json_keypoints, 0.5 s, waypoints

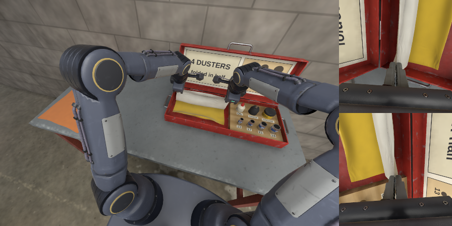R 576 -122 110, 41 0 -91, 91 1 41, 3. L 574 118 111, 41 1 -91, -91 -1 -41, 3. Base. Camera 45 21 590, 59 18 -79, 29 -96 0
{"right": {"points": [527.1, -122.0, 219.8, 565.5, -121.7, 105.6, 586.2, -121.6, 114.8]}, "left": {"points": [524.4, 116.9, 220.2, 563.3, 117.5, 106.1, 583.9, 117.8, 115.4]}, "base": [0.0, 0.0, 0.000]}

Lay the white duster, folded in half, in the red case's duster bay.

{"right": {"points": [465.4, -122.8, 173.2, 517.2, -121.8, 64.3, 537.9, -121.7, 76.8]}, "left": {"points": [463.8, 116.5, 173.6, 515.5, 117.2, 64.6, 536.6, 117.4, 77.4]}, "base": [0.0, 0.2, 0.000]}
